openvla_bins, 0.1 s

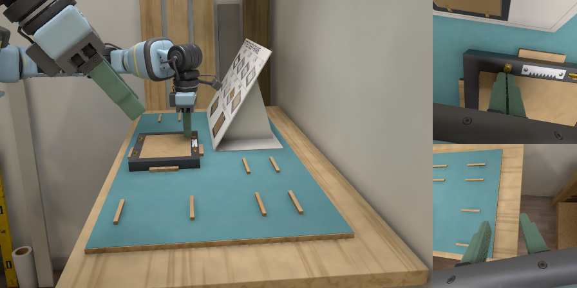R -105 -51 452, 54 67 50, 34 37 -87, 42. L -81 -33 1059, 1 93 36, -2 36 -93, 1. Base. Camera 384, -2 -94 -34

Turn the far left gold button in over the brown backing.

128 128 128 128 128 128 98 128 128 127 127 118 125 0 128 128 128
